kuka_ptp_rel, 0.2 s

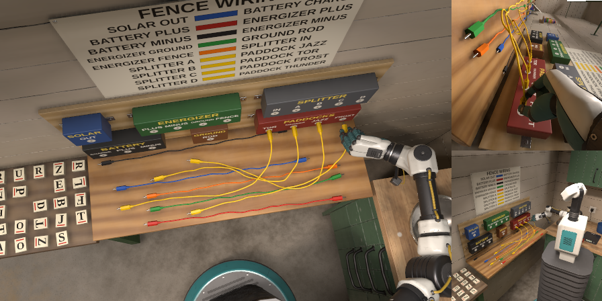R joints 8 66 68 138 -60 -146, 498 -524 104, 88 3 -47, 6 98 17, 2, tips 16 35 125, 16 59 126, 7 45 62, -10 43 56, -22 42 51. Torso joints 428. Base. Camera 265 -35 1293, 25 -10 -96, -36 -93 0

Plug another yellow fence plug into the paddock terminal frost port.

PTP_REL {A1 1.75, A2 -1.01, A3 -0.95, A4 -1.89, A5 -0.92, A6 0.72}
GRIP(0.0)
